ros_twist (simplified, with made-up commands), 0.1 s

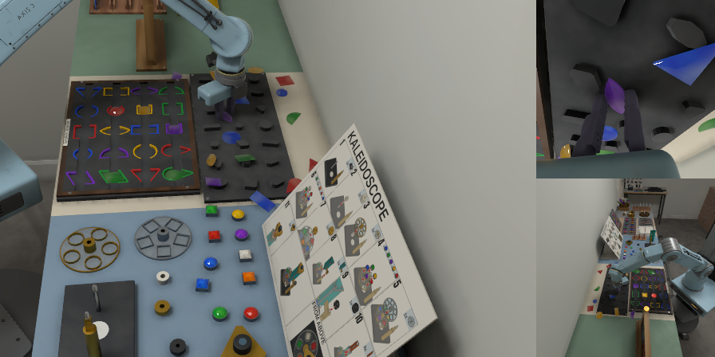R 608 -226 821, 0 0 -100, 100 -4 0, 22. Base. Camera -188 -1061 1672, 56 48 -68, 71 -70 8

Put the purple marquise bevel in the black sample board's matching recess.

twist: {linear: {x: 0.000, y: 0.000, z: 0.040}, angular: {x: 0.00, y: 0.00, z: 0.00}}
gripper: {position: 0.017}
cmd_vel: {linear: {x: 0.000, y: 0.000}, angular: {z: 0.00}}
